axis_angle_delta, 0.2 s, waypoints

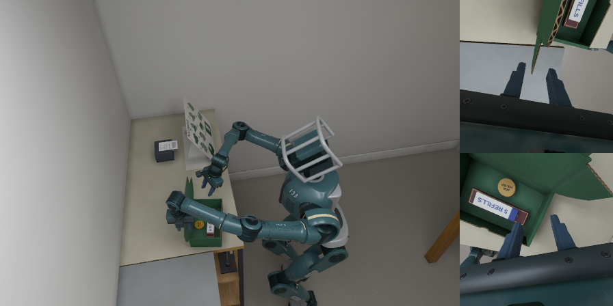R 508 -105 176, 35 2 -94, 53 -83 18, 45. L 609 136 224, -2 -5 -100, -100 8 2, 35. Base. Camera 424 957 1464, -3 -71 -70, -100 8 -4

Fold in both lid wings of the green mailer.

right position: 0.2 -3.2 2.5; rotation: -0.35 0.38 0.86 19.3; gripper: 4.2
left position: 0.0 0.0 0.0
base: 0.0 0.0 0.0
